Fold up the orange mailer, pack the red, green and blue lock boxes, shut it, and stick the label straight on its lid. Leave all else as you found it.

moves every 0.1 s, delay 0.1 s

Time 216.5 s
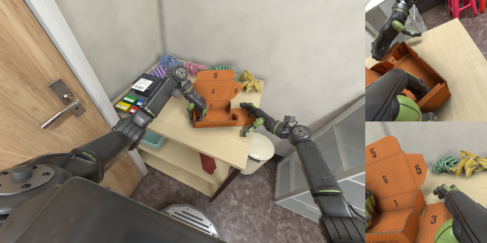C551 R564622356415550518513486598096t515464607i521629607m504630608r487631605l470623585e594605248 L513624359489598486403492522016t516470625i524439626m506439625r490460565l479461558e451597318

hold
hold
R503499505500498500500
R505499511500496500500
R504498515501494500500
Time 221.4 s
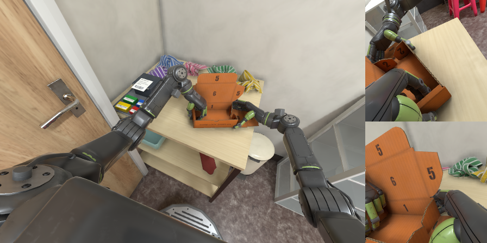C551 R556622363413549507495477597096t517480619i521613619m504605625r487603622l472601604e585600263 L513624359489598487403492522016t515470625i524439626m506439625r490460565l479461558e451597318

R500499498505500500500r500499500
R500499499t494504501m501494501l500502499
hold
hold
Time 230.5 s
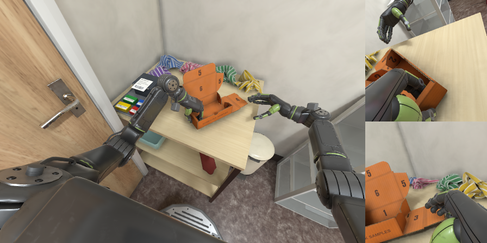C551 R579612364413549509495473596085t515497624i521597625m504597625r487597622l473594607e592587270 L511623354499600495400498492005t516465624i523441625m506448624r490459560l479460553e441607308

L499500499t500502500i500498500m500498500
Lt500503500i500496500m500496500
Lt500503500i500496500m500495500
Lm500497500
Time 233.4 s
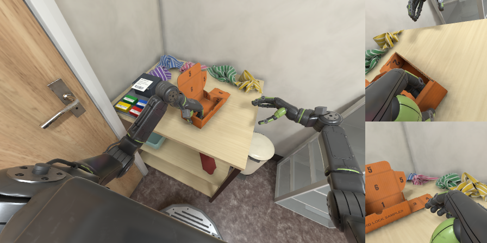C551 R581610354419558510492473596085t515497624i521597625m504597625r487597622l473594607e599595256 L511623353502600496409500458007t515465623i523439625m506446624r490457558l478459552e440612302

R506494471500499492500e518502469 L495499498500515500500t501490497i499506498
R505493471500499492500 L495499497500515500500
R505493471501500492500 L496499497500515500500
R506493471501500492500 L496498498500516500500
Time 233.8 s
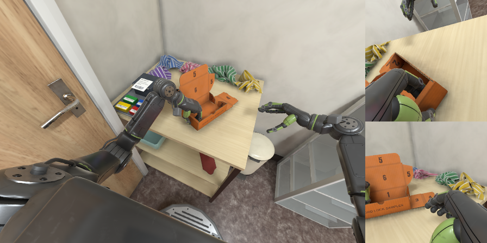C551 R584608341427568510488473596085t515497624i521597625m504597625r487597622l473594607e606596242 L509623352501600495402500480006t516465623i523440624m506447624r490457556l478458551e438610305

R507494471500499491500 L496498499499516500500
R506494472500499491500 L497499500499515499500
R504495475501500493500 L498499500500515499500
R503496481501500495500 L499499500500515500500
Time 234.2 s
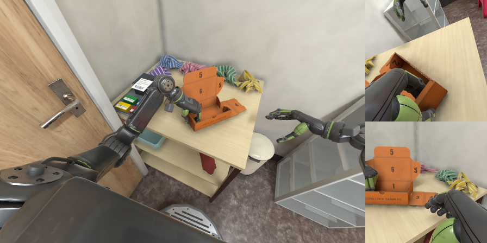C551 R587607330436576511485474595085t515497624i521597625m504597625r487597622l473594607e612594229 L508623352500600495400500504006t516465623i523440624m506447624r490457556l478458551e438606309

R502496489500499497500 L499499501500515500500
R501498496 L500499501500515500500
L500499501500515500500
L501499501500515499500
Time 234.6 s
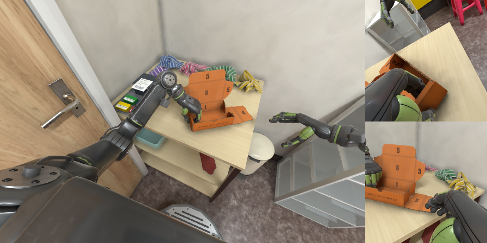C551 R588606327438578510484475595085t515497624i521597625m504597625r487597622l473594607e613593227 L508623352498600495404500527006t516465623i523440624m506447624r490457556l478458551e440602313

L502499502500515499500
L502498502500515500500
L503498502500515500500
L504499502501515500500e508486512
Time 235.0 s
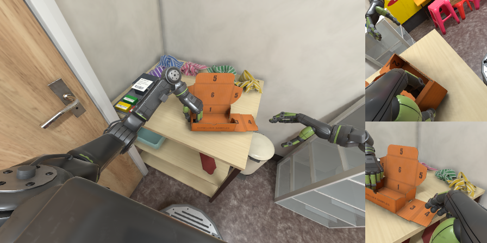C551 R588606327438578510484475595085t515497624i521597625m504597625r487597622l473594607e613593227 L509623354498600495412500548006t516465623i523440624m506447624r490457556l478458551e445598318

L504499502500515500500e508484512
L504499503500515500500e510483512
L506499502500515499500e511482512
L507499502500514499500e513483511
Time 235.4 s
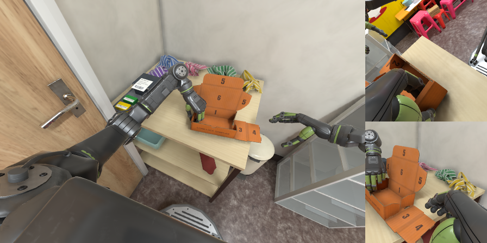C551 R588606327438578510484475595085t515497624i521597625m504597625r487597622l473594607e613593227 L512623355497600496426500567006t516465623i523440624m506447624r490457556l478458551e448591323

L506498502500513500500
L505499501500511500500t502489497r499500499
L503499500501507500500
hold
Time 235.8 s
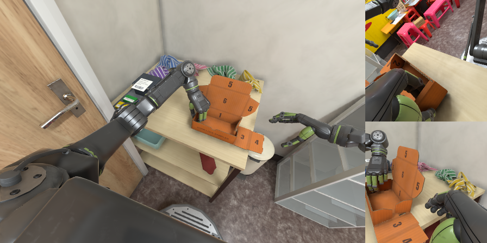C551 R588606327438578510484475595085t515497624i521597625m504597625r487597622l473594607e612593227 L514623356496600497438500578006t516465624i523440624m506447624r490457556l478458551e454586325

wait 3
L499499500
hold
hold
Lm500506498
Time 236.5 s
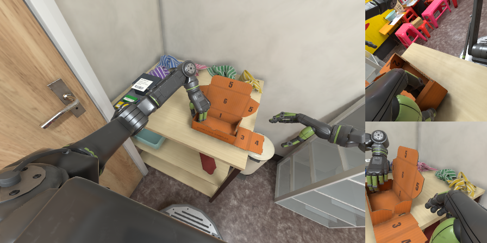C551 R588606327438578510484475595085t515497624i521597625m504597625r487597622l473594607e613593227 L514623356496600497438500579006t516465624i523440624m506447625r489457556l478458551e454586325

Lt500495499i500503500m500503499
Lt500501500i500499500m500500499
Lt500502500i500498500m500498500e498496502
Lt500504500i500495500m500495500
Lt500508500i500491500m500486500r500501502l501501502
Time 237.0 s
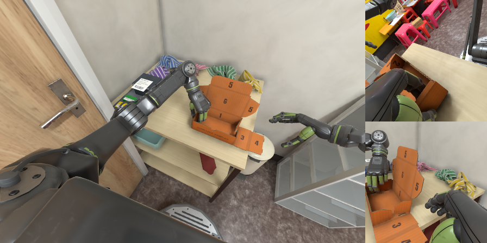C551 R588606327438578510484475595085t515497624i521597625m504597625r487597622l473594607e613593227 L514623356496600497438499579012t516468624i523437625m507444625r489457556l478458551e453585326

Lt499508500i500491500m500484500r500501504l500501502
Lt498507500i500493500r501503505l501502505
Lt499503500i501496500m500497500r500501506l500501503
Lt499499500m500502500r500500504l501501505
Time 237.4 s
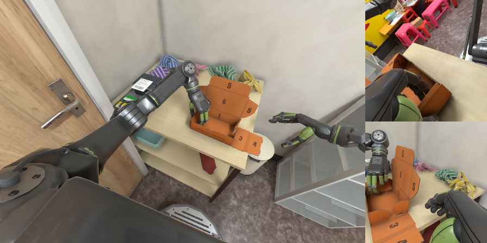C551 R588606327438578510484475595085t515497624i521597625m504597625r487597622l473594607e612593227 L514623356496600497438500579033t515477624i523427625m507429625r490460561l478460555e453585326

Lt500498500i501499500r500500504l501501504
Li500500501r500500502
Lt500495500m500501500r500500502
L499499499500496500500t501483496i499507499m499507498r500500499l500500499
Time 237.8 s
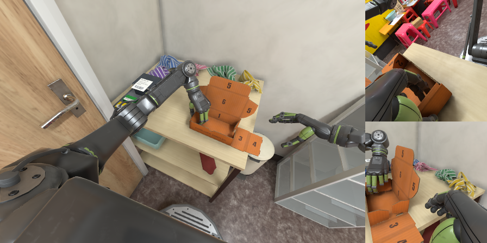C551 R588606327438578510484475595085t515497624i521597625m504597625r487597622l473594607e613593227 L514623356496600497438500579031t515475624i524426626m507432625r490459565l479461559e453585326

L499499498500490500500t503473491i498514497m499512496r500500497l500500497e490504499
L499499498500486500500t502478492l501500497
L499498499500485500500t500489497i499507499m500505499r500500497
L499498499500485499500t498500500i500504499m500500501r500500497l501499498
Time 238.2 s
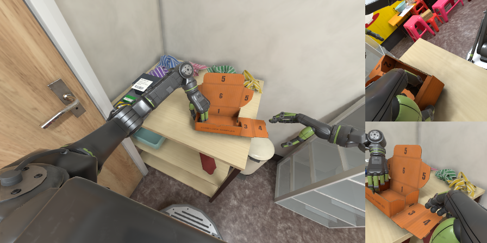C551 R588606327438578510484475595085t515497624i521597625m504597625r487597622l473594607e613593227 L514623355496600496425499566007t517460621i523433624m506442622r490459562l479461556e448588324

L499498498500485499500t498503502i501502500m500497502l500500498
L498499498500485500500t498503501m500498501r500499497l500500498
L499499498500486500500t498503501i501500500m500498501l500499498
L499499499500490500500r500499498
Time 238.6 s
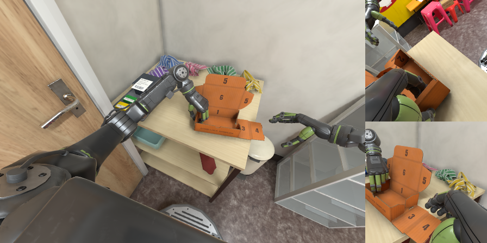C551 R588606327438578510484475595085t515497624i521597625m504597625r487597622l473594607e613593227 L515623355497600496412500547013t515465623i524434625m506439624r490458559l479460553e443592322

L499499499499495500500t499501501r499500500l500499500
Lt500501501i500499501m501500501r500500502l500500502
L500499499500500499500r500501503l500501503
Lr500501503
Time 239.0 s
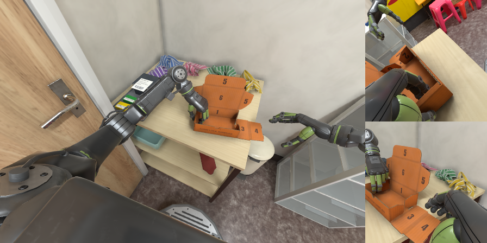C551 R588606327438578510484475595085t515497624i521597625m504597625r487597622l473594607e613593227 L515623355498600495410500543018t515468624i524433625m506438625r490459560l478460555e442593321

Lt501499500m500501500l501501502
R498498500500501499500t500505500i500495500m500495500r500496500l499495502 Lr500500502l501500502
R494497504497505497500t500513500i500487500m500488500r500489500l499487502
R489496509494509495500t500512500i500487500m500488500r500489500l500487501 Lr500500502
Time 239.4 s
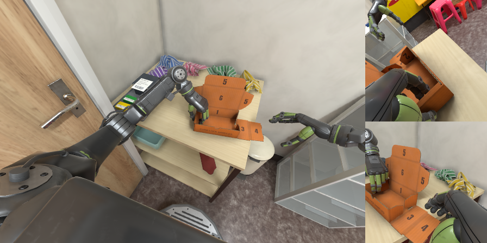C551 R587606328440579510486477596074t515502624i521591625m504591625r487592622l472587610e613592227 L515623355498600495410500543018t515468625i524433625m507438625r490459563l479461557e442593321

R485495513492512494500t500512500i500488500m500488500r500489500l500490500 Ll500500501
R481496514492513494500t500511500i500488500m500488500r500488500l500497499
R478496514493512494500t500511500i500495500m500493500r500489500l500496500
R476497514493512494500t500503500i500495500m500495500r500495500
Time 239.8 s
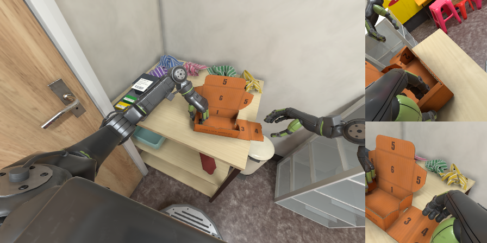C551 R580605334449585511502489599044t515517624i521576625m504576625r487577622l473577609e614590232 L515622355498600495410500543018t515468625i524433625m507438625r490459564l479461558e442593321

R474497514492513494500t500503500i500497500m500497500r500497500
R472498515492512494500t500501500i500498500m500499500
R469498515492509494500t500507499i500497499m500498499
R464499515492505493500t500501500i500499500m500499500
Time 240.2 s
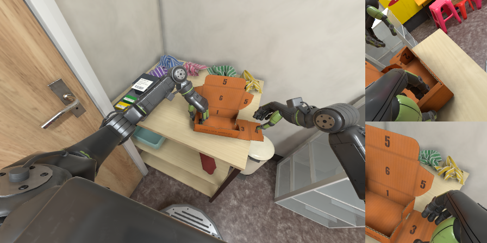C551 R569605340459591507519500598038t515521624i521573625m504574625r487574622l473575609e609590245 L515622355498600495410500543018t516468625i524433625m507438625r490459564l479461558e442593321

R459500513492501492500t500504499i500497500m500498500
R456502511492499492500t500499500i500502500m500501500r500499500
R456505509492498492500i500501500m499500500
R459509508491497491500
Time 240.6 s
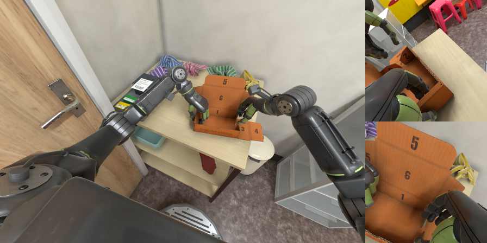C551 R551607346470595496519511598036t515522624i521573625m504573625r487573622l473575609e599588263 L515622354498600495410500543018t516468625i524433625m507438625r490459564l479461558e442593321

R469521506492498493500m500499500
R480533504493499495500
R490533502495499497500e489506505
R496524500497499498500 L500499499
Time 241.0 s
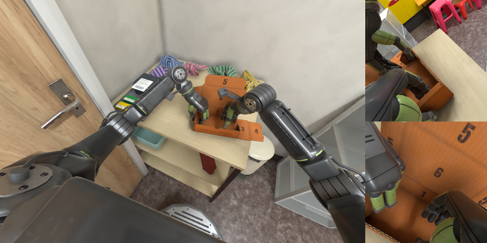C551 R541619348478596484518520596036t515522624i521573625m504572625r487573622l473575609e590589270 L515622354498600495410500543018t516468625i524433625m507438625r490459564l479461558e442593321

R499512499
R500504499
hold
hold
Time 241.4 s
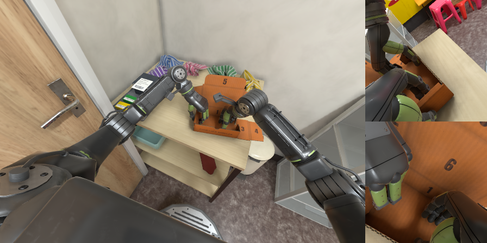C551 R541622348479596483518521596036t515522624i521573625m504572625r487573622l473575609e589590270 L515622354498600495410500543018t516468625i524433625m507438625r490459564l479461558e442593321

R500499499
R500501499
R500503499
R500504499
R500505499t500494500i500505500m500506500r500506500l500505500
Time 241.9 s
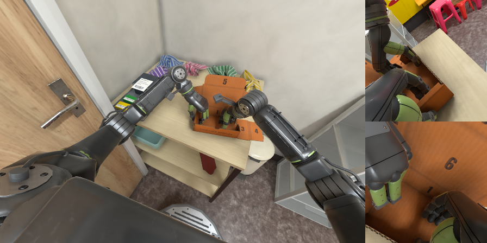C551 R541623348479596484518520596036t515522624i521573625m504572625r487572621l473575609e589590270 L515622355498600495410500543018t516468625i524433625m507438625r490459564l479461558e442593321

R500506498t500488500i500511500m500515500r500514500l500509500
Rm500518500r500516500
Rt500491500i500508500m500518501r500516501l500505500
Rt500493500i500506500m500515501r500516500l500503500
